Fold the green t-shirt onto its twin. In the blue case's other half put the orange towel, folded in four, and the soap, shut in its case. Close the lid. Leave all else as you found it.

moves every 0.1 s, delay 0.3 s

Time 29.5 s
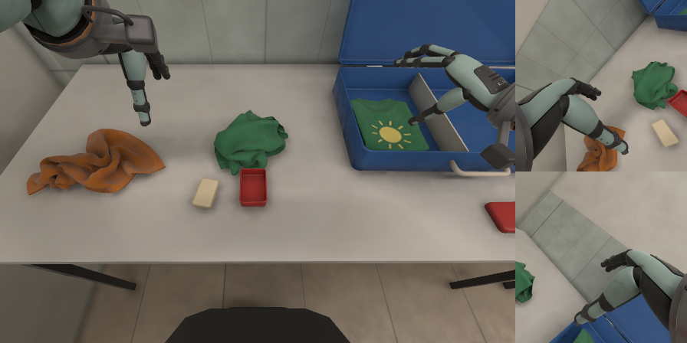C557 R559563330463576553475437573081t512490603i518589604m503590605e629538234 L458551317500600500501500400081t513510603i518411604m503410605e385512274 E500544

R464521500486489493500e488532541
R459515498489484491500e483525545
R455509495491480489500e481515546
R453506490492477488500e478507546
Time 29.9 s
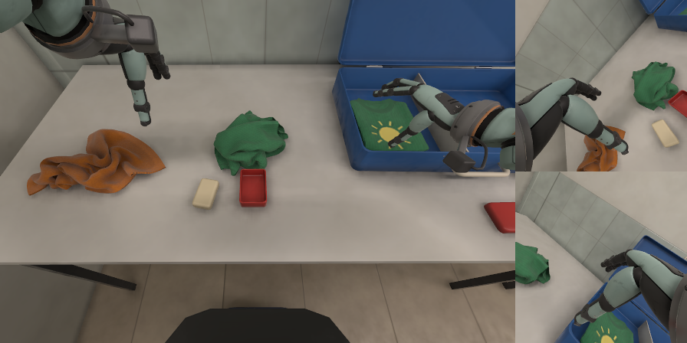C557 R551578330465587534472456585081t512490603i518589604m503590605e626557247 L458552317500600500501500400081t513510603i518411604m503410605e385512274 E500544

R455503485494475488500
R459500483496475488500
R464499481497476488500
R470498482498478488500
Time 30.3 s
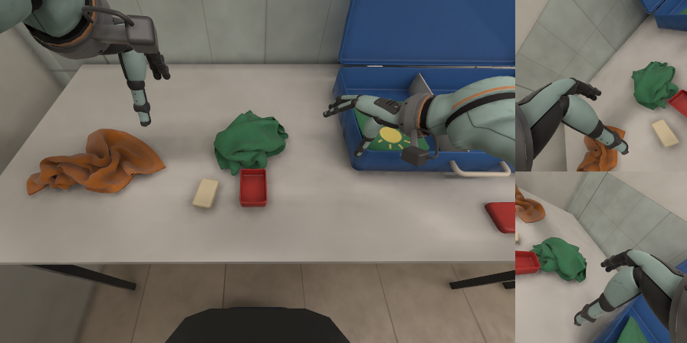C557 R530584325476597509436477573081t512490603i518589604m503590605e617561266 L458552317500600500501500400081t513510603i518411604m503410605e386512273 E500544

R477497483499480490500e480490525
R483497485499483492500e484490519
R488498489500487494500e486493515
R492498492500492496500
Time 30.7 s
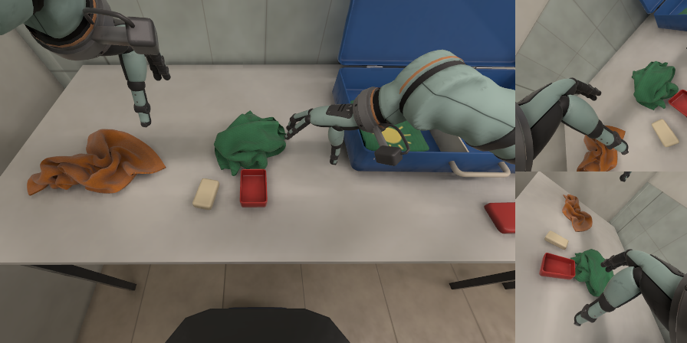C557 R518584318491600501414492550081t512490603i518589604m503590605e607558280 L458552317500600500501500400081t513510603i518411604m503410605e386512273 E500544

R497498496500496498500
R499498498
hold
hold
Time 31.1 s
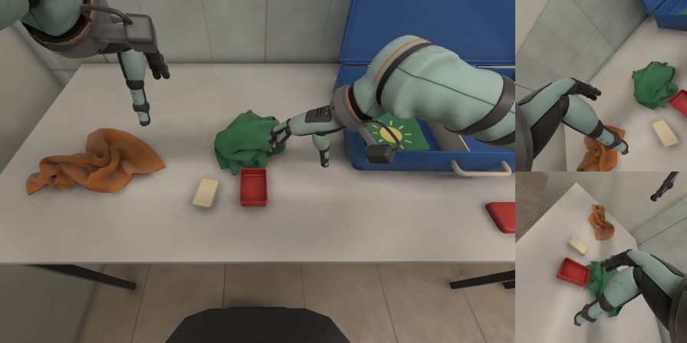C557 R513583314500600500406500533081t512490603i518589604m503590605e603555284 L458551316500600500501500400081t513510603i518411604m503410605e386512273 E500544

R499500500500500500500
R494505501500497500500
R488512501500494500500
R482518502500491500500
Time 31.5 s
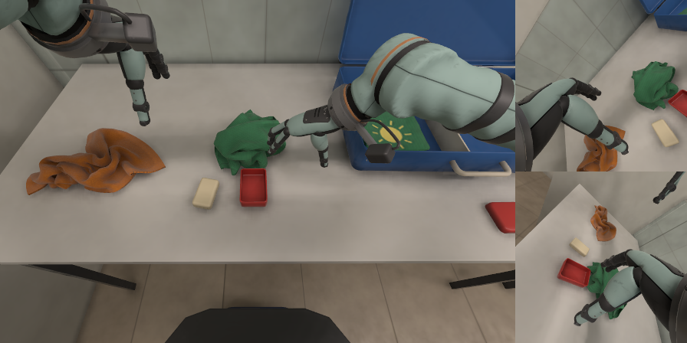C557 R513584314500600500406500533081t512490603i518589604m503590605e603555285 L458551316500600500501500400081t513510603i518411604m503410605e386512273 E500544

R477522504500489500500
R475525504500488500500
R475525504501488500500
R477523503501489500500
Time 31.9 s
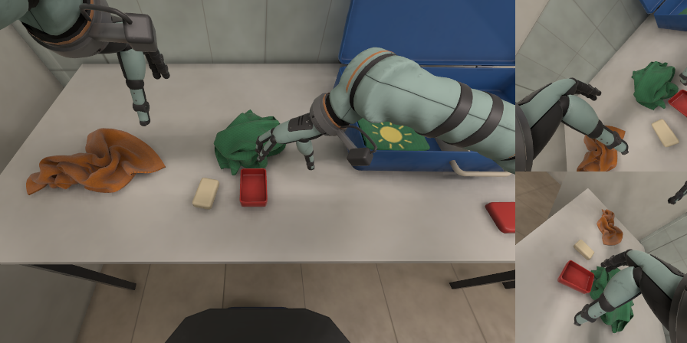C557 R504593315500600499402500518081t512490603i518589604m503590605e596562289 L458551316500600500501500400081t513510603i518411604m503410605e386512273 E500544

R480521503501490500500
R485515502501492500500
R490509500500495500500
hold
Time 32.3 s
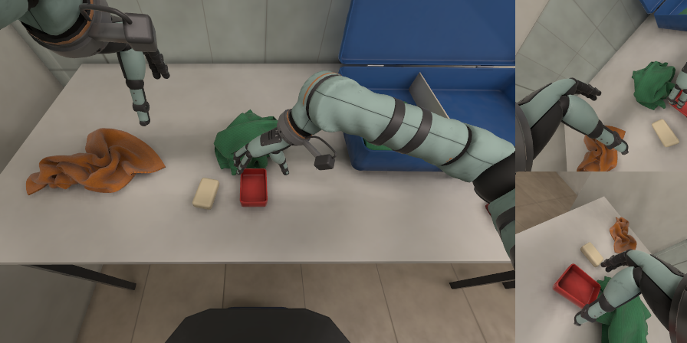C557 R495603317501600500400501503081t512490603i518589604m503590605e585570293 L458551316500600500501500400081t513510603i518411604m503410605e386512273 E500544

R500500499
hold
hold
hold
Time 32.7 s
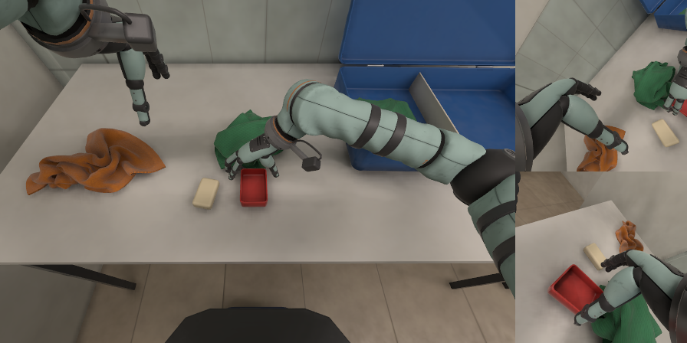C557 R492606317501600500400501498081t512490603i518589604m503590605e582572293 L458551316500600500501500400081t513510603i518411604m503410605e386512273 E500544

hold
hold
R501497500
hold
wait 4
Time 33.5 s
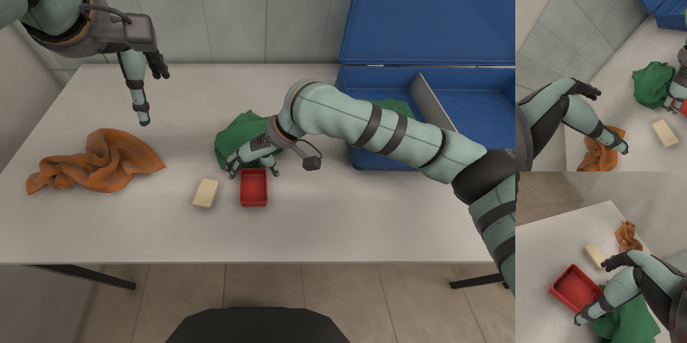C557 R492606318501600500400501498081t512490603i518589604m503590605e582572293 L458551316500600500501500400081t513510603i518411604m503410605e386512273 E500544

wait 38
R500506498t500501501i500499501m500498500
R500513498
R500516499
R500517499
R500517499
R500516498
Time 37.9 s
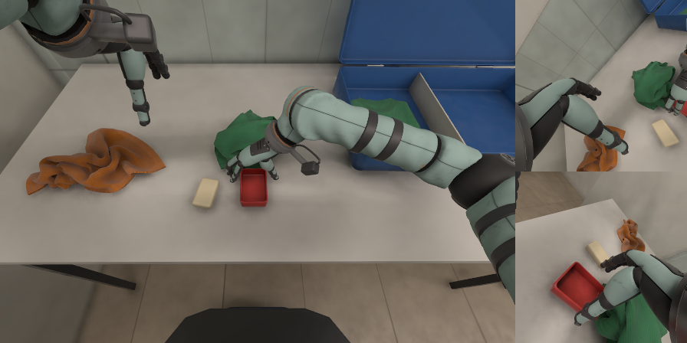C557 R492611318501600500400501498081t512491604i518586605m503588605e582575292 L458551316500600500501500400081t513510603i518411604m503410605e386512273 E500544

R500511498
R500507499
R500503499
hold
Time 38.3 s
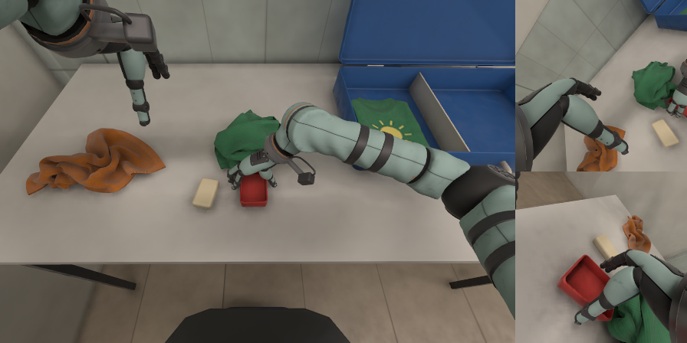C557 R492618317501600500400501498081t512491604i518586605m503588605e581579290 L458551316500600500501500400081t513510603i518411604m503410605e386512273 E500544

hold
Rt500508501i500496500m500494500
Rt500514501i500491500m500489500
Rt500514501i500491500m500488500
Rt500510500m500488500
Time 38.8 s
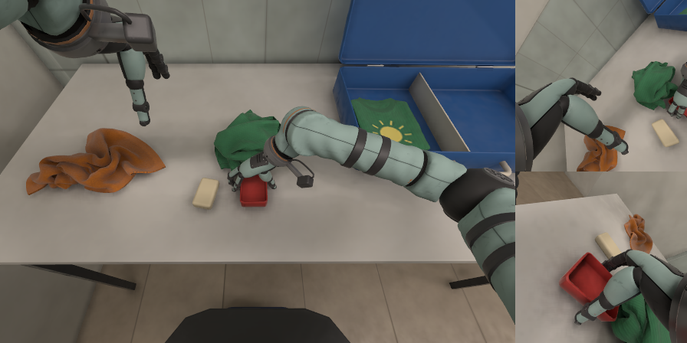C557 R492619317501600500400501498081t512492604i518585606m503587605e581580290 L458551316500600500501500400081t513510603i518411604m503410605e386512273 E500544

Rt500502500i500502499m500499500
Ri500502500
Rt500506501i500499501m500499500
Rt500509500i500497501m500497500
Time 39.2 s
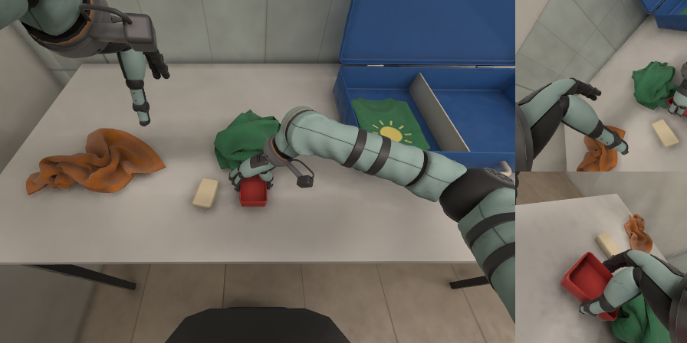C557 R492619317501600500400501498061t513503605i518577606m503576605e581580290 L458551316500600500501500400081t513510603i518411604m503410605e386512273 E500544

hold
Rt500508500i500495500m500495500
Rt500508500m500494500
hold
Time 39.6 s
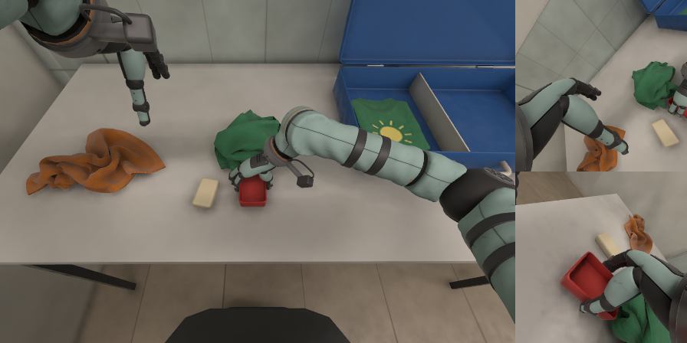C557 R492619317501600500400501498061t513505605i518578606m503578605e581580290 L458551316500600500501500400081t513510603i518411604m503410605e386512273 E500544

Rt500509500
R501495498
R501489496
R501484495
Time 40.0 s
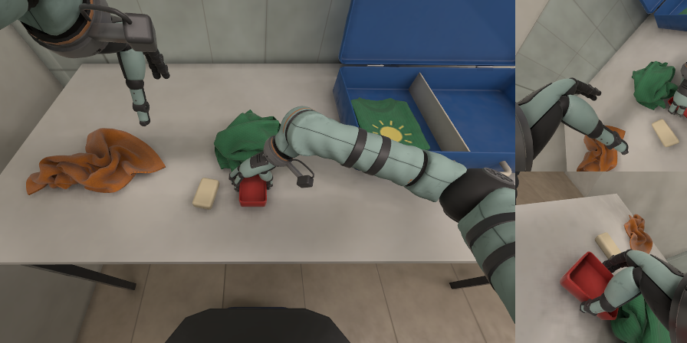C557 R492619317501600500400501498060t513505605i518577606m503577605e581580290 L458551316500600500501500400081t513510603i518411604m503410605e386512273 E500544

R502481494
R503482494
R503486493
R505490493
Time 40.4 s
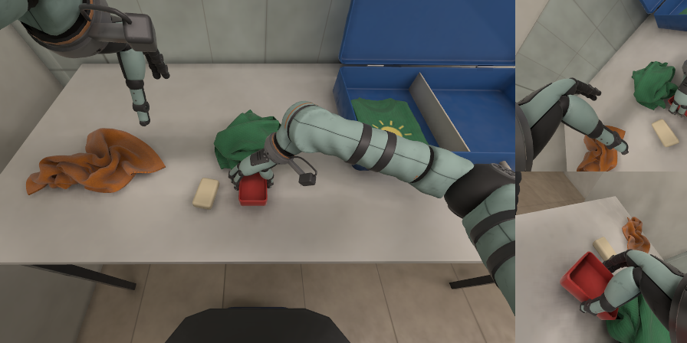C557 R493613316501600500400501499060t513505605i518577606m503577605e583576291 L458551316500600500501500400081t513510603i518411604m503410605e386512273 E500544

R507495494500501500500
R509498494500503501500
R514498494500505500500
R518498494500506500500e516502489
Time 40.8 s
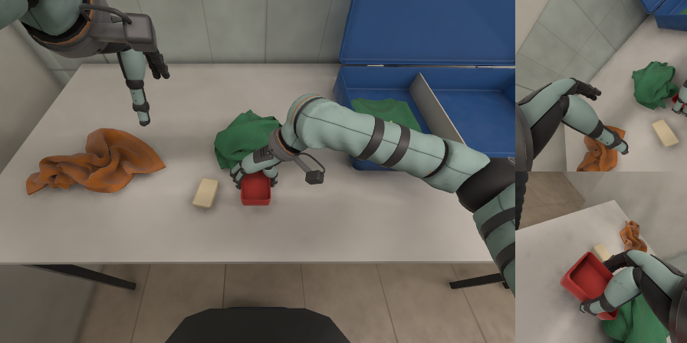C557 R495609313501600500400501499060t513505605i518577606m503577605e585574291 L458551316500600500501500400081t513510603i518411604m503410605e386512273 E500544

R522499494500507500500
R525500494500509500500
R528499494500511500500
R531499494500512500500
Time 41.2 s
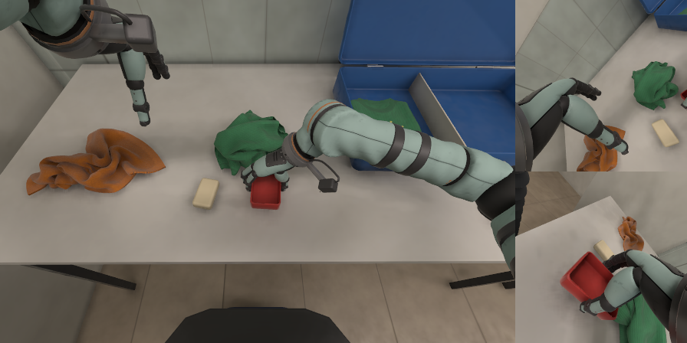C557 R504610311500600500401500510060t513505605i518577606m503577605e593575286 L458551316500600500501500400081t513510603i518411604m503410605e386512273 E500544

R534499494500513500500
R536498494499514499500
R538498494499515499500
R540499494500515500500
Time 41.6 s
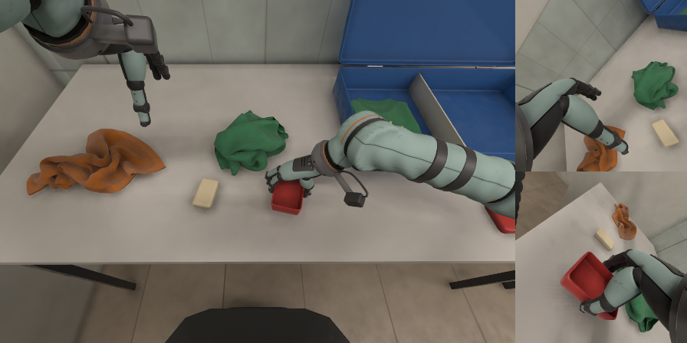C557 R516610309500600500404500527060t513505605i518577606m503577605e606572276 L458551316500600500501500400081t513510603i518411604m503410605e386512273 E500544

R541499494500516500500
R542499494500517500500
R543499494500517499500
R544499494500517499500e518473463
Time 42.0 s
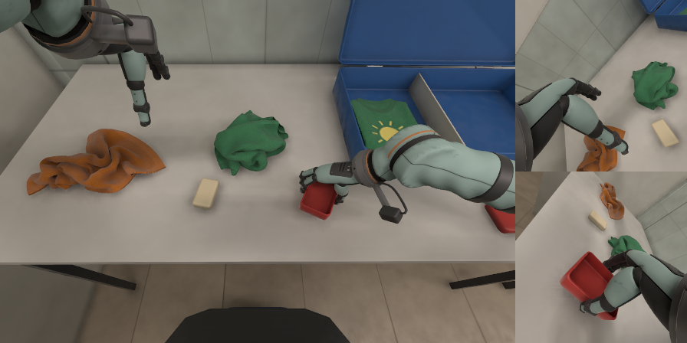C557 R536610306500600500415500552060t513505605i518577606m503577605e619565262 L458551316500600500501500400081t513510603i518411604m503410605e385512273 E500544

R544499494500518500500e514467464
R544499494500518500500
R544499495500518499500
R543499495500517499500
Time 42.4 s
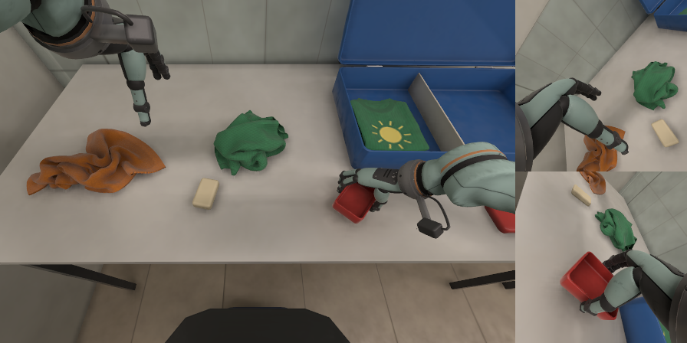C557 R553610305500600500429500571060t513505605i518577606m503577605e628550245 L458551316500600500501500400081t513510603i518411604m503410605e385512274 E500544

R542499495500517499500
R541499495500517499500
R540499495500516500500
R538499495500515500500
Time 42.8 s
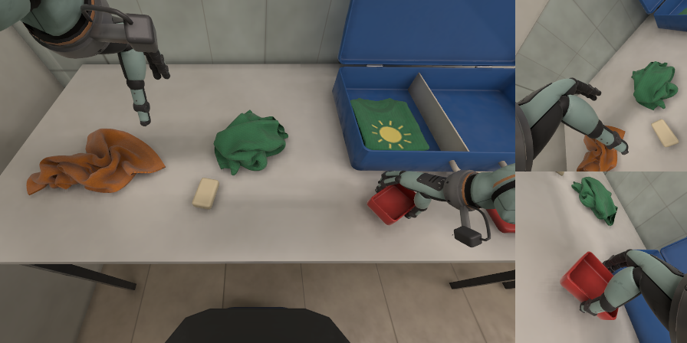C557 R573610303500600500451500587060t513505605i518577606m503577605e626528236 L458551317500600500501500400081t513510603i518411604m503410605e385512274 E500544

R536498495500514500500
R534498495500514499500
R532499495500513499500t499509500
R528500496500511500500
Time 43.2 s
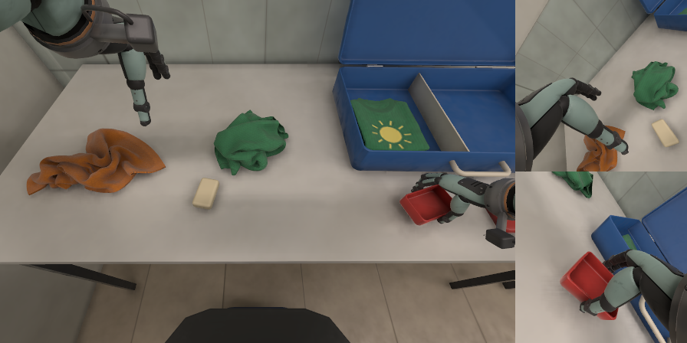C557 R590610301499600500473500596060t513505605i518577606m503577605e621514233 L458551317500600500501500400081t513510603i518411604m503410605e386512274 E500544

R525499497500510499500
R521499497500508499500
R518499497500507499500
R514499497500505499500
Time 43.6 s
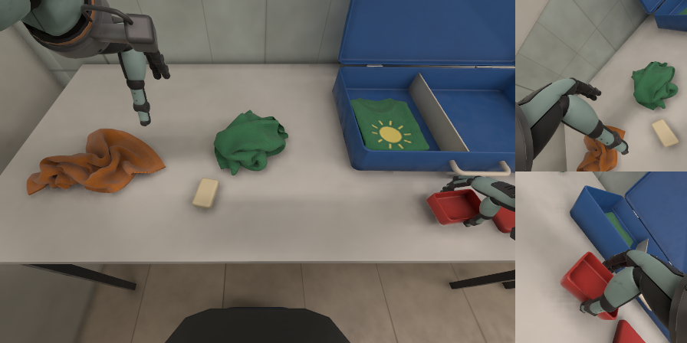C557 R603610300500600500490500600060t512505605i518577606m503577605e620512230 L458551317500600500501500400081t513510603i518411604m503410605e385512274 E500544

R510499498500503500500
R506502498500502500500
R503505498
R502509499
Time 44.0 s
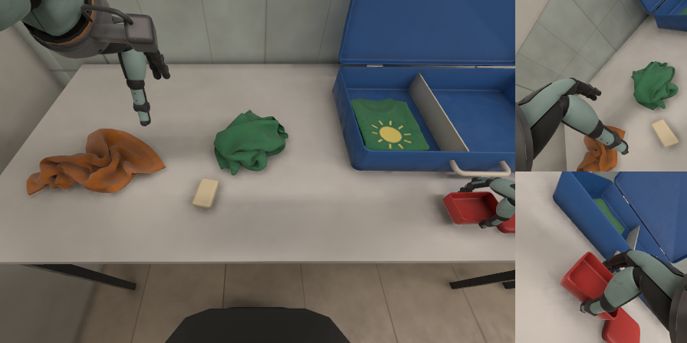C557 R610611300500600500498500600060t512505605i518577606m503577605e620512229 L458551317500600500501500400081t513510603i518411604m503410605e385512274 E500544

R502514499
R501514499
R500510499
R500506498
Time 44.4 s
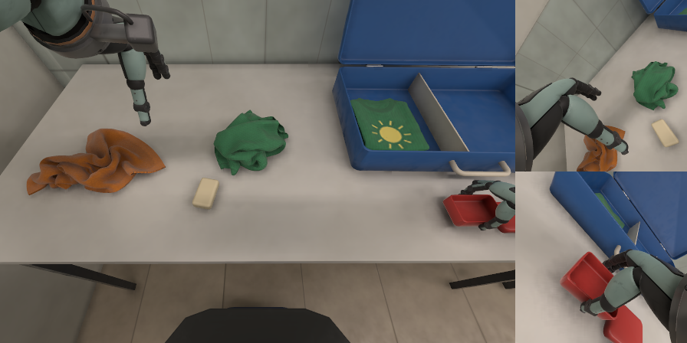C557 R612616300500600499499501600060t512505605i518577606m503577605e623516229 L458551317500600500501500400081t513510603i518411604m503410605e385512274 E500544

hold
hold
hold
hold
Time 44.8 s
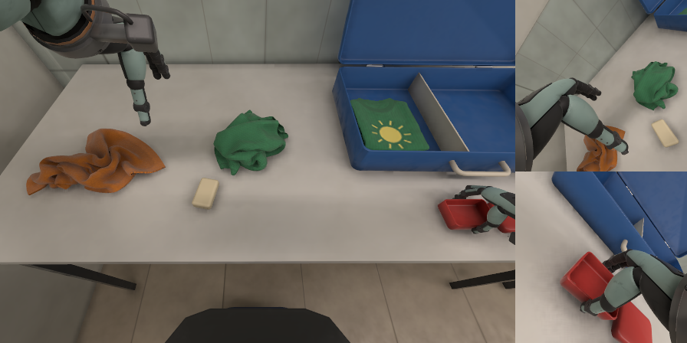C557 R612619300500600499499501600060t512505605i518577606m503577605e624519230 L458551317500600500501500400081t513510603i518411604m503410605e385512274 E500544

hold
R499499498
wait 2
R499498498t500507500m501496500
Rt500502500i500499500m500499500
Rt500499500i500501500m500501500
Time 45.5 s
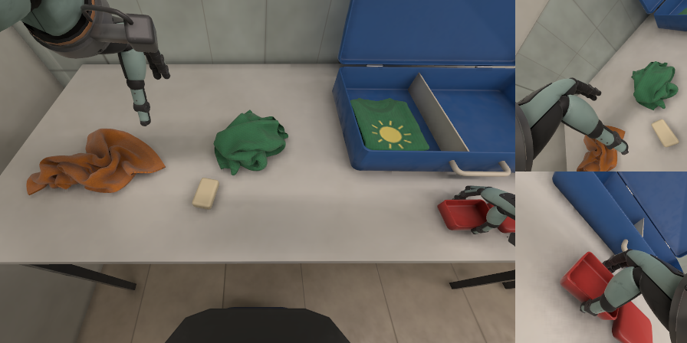C557 R612619300500600499499501600060t512505605i518577606m503577605e624519230 L458551317500600500501500400081t513510603i518411604m503410605e385512274 E500544

Rt500499500i500502500
Rt500498500i500502500m500502500
Rt500498500i500503500m500503500
Rt500493500i500506500m500506500
Rt500492500m500506500
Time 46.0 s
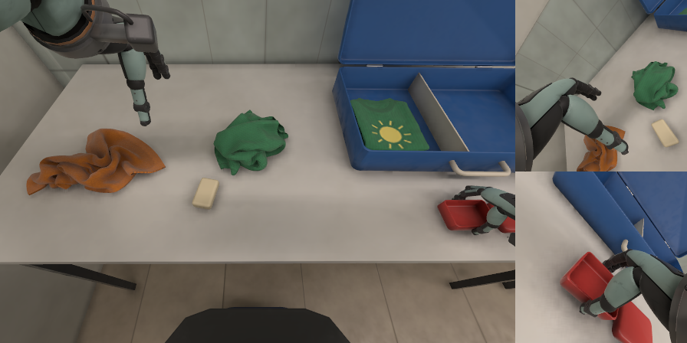C557 R612619300500600499499501600064t512503605i518579606m503579605e624519230 L458551317500600500501500400081t513510603i518411604m503410605e385512274 E500544

Rt501493500
hold
R499497499
R498489499
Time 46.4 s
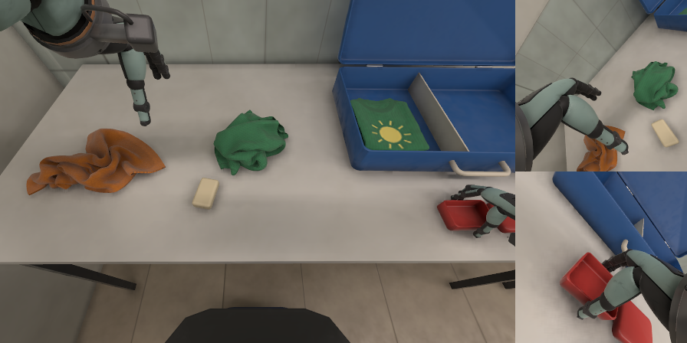C557 R612619300500600499499501600078t512495605i518585606m503585606e624519230 L458551317500600500501500400081t513510603i518411604m503410605e385512274 E500544

R498481498t500499500
R498477498
R498479498
R499487499
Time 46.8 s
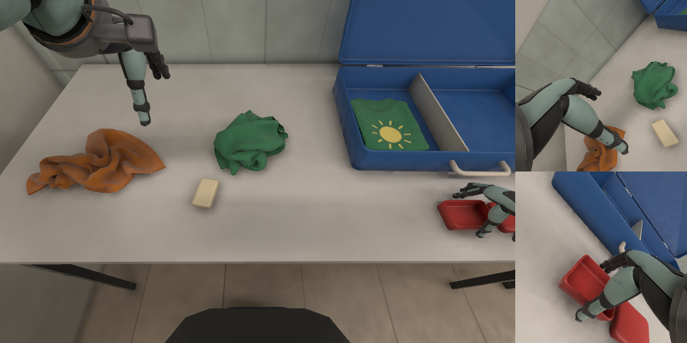C557 R612615300500600499499501600079t513494604i518585606m503585605e622515229 L458551317500600500501500400081t513510603i518411604m503410605e385512274 E500544

R499495499
hold
hold
R491497499501498500500t500502500m500498500
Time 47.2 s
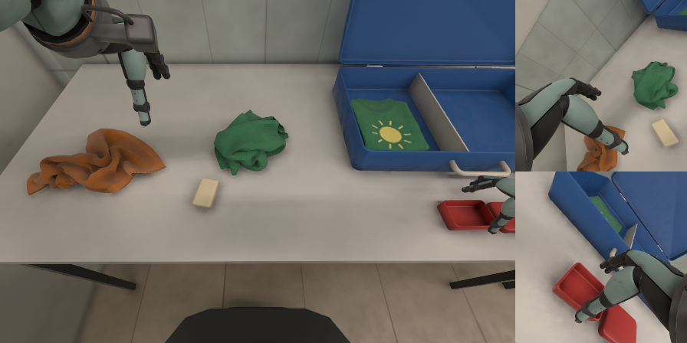C557 R612609300500600499499501600080t513493604i518585606m503585605e620510228 L458551317500600500501500400081t513510603i518411604m503410605e386512274 E500544

R483495499501497500500t500504500i500497500m500496500
R478495500500495500500
R474495501500494500500m500498500
R471495501500494500500t500501501i500501500
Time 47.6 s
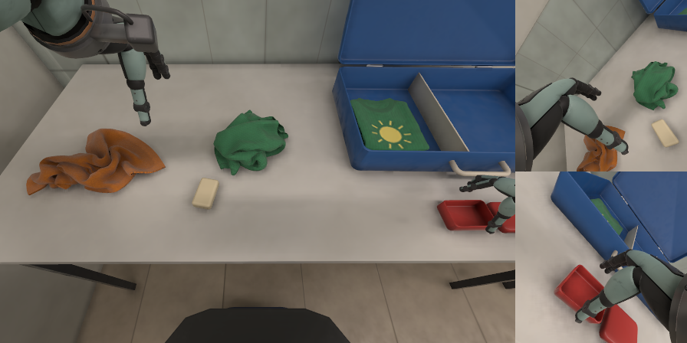C557 R608609300500600500497500600078t513494604i518584606m503584605e620510228 L458551317500600500501500400081t513510603i518411604m503410605e385512274 E500544

R468494501500493500500t500505502i500498501m500498500
R466494501500492500500t500499500i500501500m500501500
R464494501500491501500t500501500i500498500m500499500
R462494501500491501500t500503500i500496500m500498500
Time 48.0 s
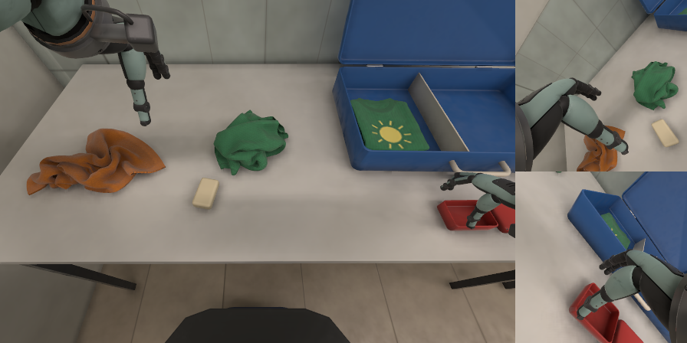C557 R596607301501600500487500599072t513498605i518583606m503582605e620511230 L458551317500600500501500400081t513510603i518411604m503410605e386512274 E500544

R462494502500491500500t500508502i500493501m500496500
R461495502500490500500t500497500i500502500m500501500
R461495502500490501500t500500499i500501500m500501500
R462495502501491501500t500504500i500499500m500499500
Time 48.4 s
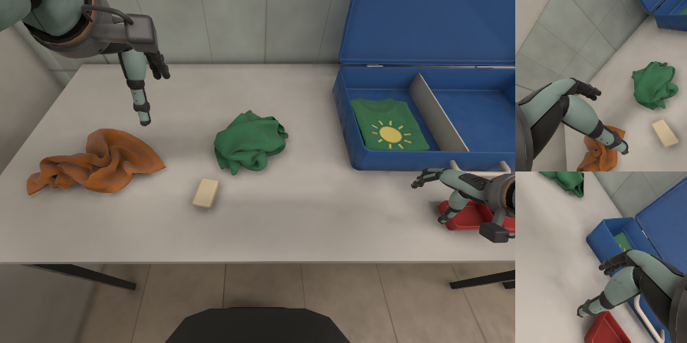C557 R577605302501600500471501596063t513502606i518577607m503579605e622516234 L458551317500600500501500400081t513510603i518411604m503410605e386512274 E500544

R463496502501491501500t500508500i500495500m500497500
R464497502500491500500
R464497502500491500500t500493499i500504499m500503500
R465498502500491500500i500506499
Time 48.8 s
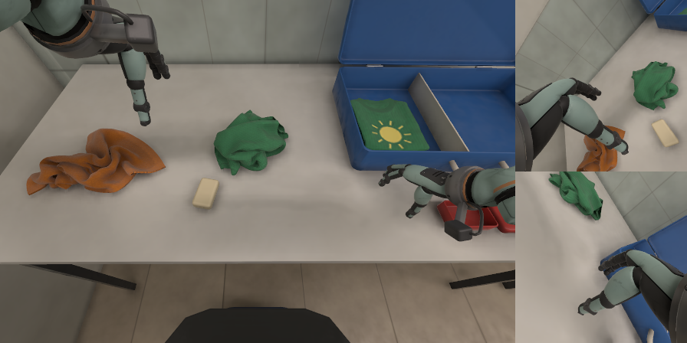C557 R562604303500600500460500591061t513504606i518577607m503579605e628537239 L458551317500600500501500400081t513510603i518411604m503410605e385512274 E500544

R466499503500491500500
R465499503500491500500t500496499
R463500503500490500500
R461500503501490500500
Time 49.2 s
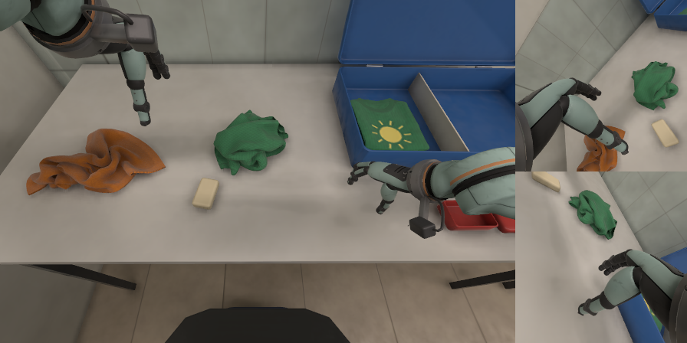C557 R547603305500600500447501585070t513499605i518581606m503581606e625556251 L458551317500600500501500400081t513510603i518411604m503410605e386512274 E500544

R461500503501490501500
R460501503500489501500
R459501503500488500500
R459501504500488500500
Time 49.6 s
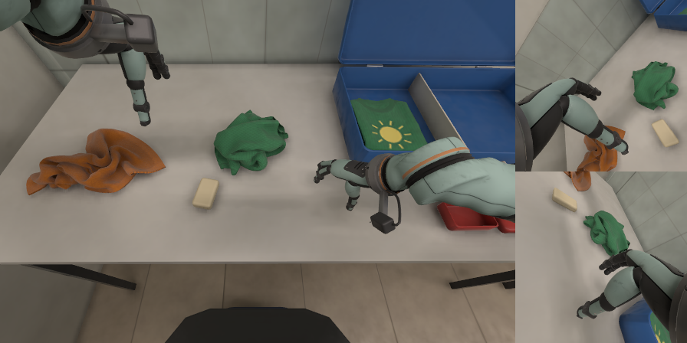C557 R530604306500600500435500576071t513497605i518581606m503582605e615568267 L458551316500600500501500400081t513510603i518411604m503410605e386512273 E500544

R459501504500489501500
R460501503500489501500
R461501503500489501500
R461502504501489501500
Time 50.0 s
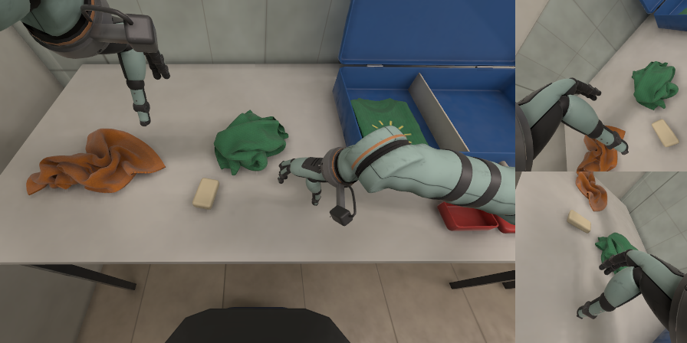C557 R511605308501600499422501562072t513497605i518581606m503582605e601574280 L458551316500600500501500400081t513510603i518411604m503410605e386512273 E500544

R462502504501489500500
R463501504500490500500e466507513
R465501503500490501500e467507510
R467502503501490501500
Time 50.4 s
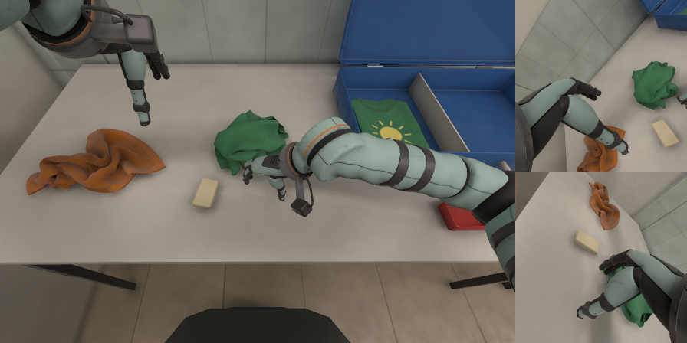C557 R494607310501600500412501548072t513497605i518581606m503582605e586577289 L458551316500600500501500400081t513510603i518411604m503410605e386512273 E500544

R470502503501491501500
R472501502500492501500
R475500502500493500500
R478500502500494500500
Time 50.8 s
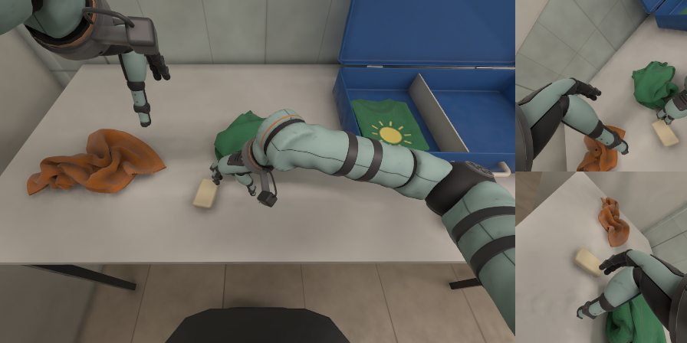C557 R479609312501600500406501534072t513497605i518581606m503582605e572579294 L458552316500600500501500400081t513510603i518411604m503410605e386512273 E500544

R480500502501494501500
R484500501501495501500
R488500500500496501500
R492500500
